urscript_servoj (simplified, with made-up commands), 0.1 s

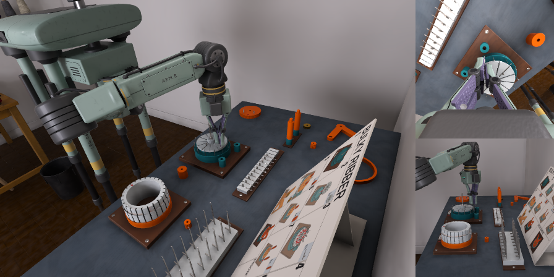R joints 57 107 -71 122 113 -96 121, 600 50 100, 2 -2 -100, -79 -62 -1, 1. Torso joints 579. Base. Camera 983 -438 516, -55 62 -55, 79 60 -11
servoj([0.9969, 1.8713, -1.2441, 2.1322, 1.9761, -1.6808, 2.1132])
rq_move(254)
set_torso([0.579])
set_base([0.000, 0.000, 0.0000])

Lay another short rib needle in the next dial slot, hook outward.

servoj([1.0488, 1.9082, -1.2529, 2.2209, 1.9962, -1.6408, 2.2894])
set_base([0.000, 0.000, -0.0001])
